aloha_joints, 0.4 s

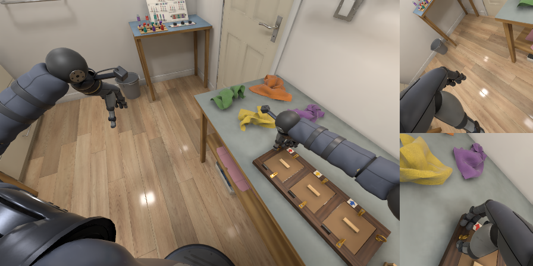R joints 68 23 -84 74 39 -84 94, 643 -148 38, -7 6 -100, 78 -62 -9, 28, tips 13 24 125, 24 67 125, 6 66 126, -10 40 66, -21 39 59. L joints 1 74 16 123 63 -95 48, 423 436 227, -14 -6 -99, -90 -40 15, 96, tips 15 12 123, 21 -106 124, 4 -106 125, -13 -107 122, -28 -104 102. Torso joints 662. Base. Camera 123 28 611, 62 23 -75, 35 -94 0
[0.024, 1.291, 0.275, 2.141, 1.093, -1.657, 0.835, 1.00, 0.015, 0.012, 0.123, 0.021, -0.106, 0.124, 0.004, -0.106, 0.125, -0.013, -0.107, 0.122, -0.028, -0.104, 0.102, 1.193, 0.396, -1.463, 1.293, 0.687, -1.458, 1.644, 0.29, 0.013, 0.024, 0.125, 0.024, 0.067, 0.125, 0.006, 0.066, 0.126, -0.010, 0.040, 0.066, -0.021, 0.039, 0.059, 0.662, 0.000, 0.000, 0.000]

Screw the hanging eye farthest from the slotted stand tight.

[0.024, 1.291, 0.274, 2.141, 1.093, -1.657, 0.835, 1.00, 0.015, 0.012, 0.123, 0.021, -0.106, 0.124, 0.004, -0.106, 0.125, -0.013, -0.107, 0.122, -0.028, -0.104, 0.102, 1.193, 0.397, -1.463, 1.292, 0.687, -1.457, 1.644, 0.26, 0.016, 0.027, 0.124, 0.024, 0.067, 0.125, 0.006, 0.066, 0.126, -0.010, 0.040, 0.066, -0.021, 0.039, 0.059, 0.663, 0.000, 0.000, 0.000]
